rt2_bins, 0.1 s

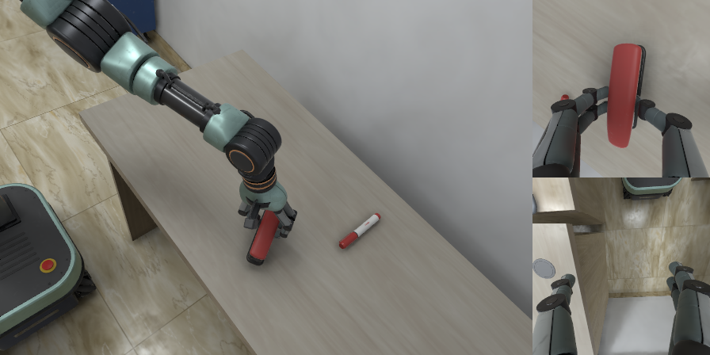R 545 -237 913, 0 0 -100, 0 100 0, 126, tips 0 -75 146, 12 74 147, -12 74 147. L 613 533 817, 26 15 -96, -82 -48 -30, 25, tips 0 20 144, 12 -22 146, -12 -21 146. Camera 803 208 1504, -34 47 -81, 64 75 17

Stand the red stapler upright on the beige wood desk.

0 128 128 128 128 128 128 0 128 128 128 128 128 128 128 128 128 128 128 130 128 128 128 236 128 128 128 128 128 128 128 128 128
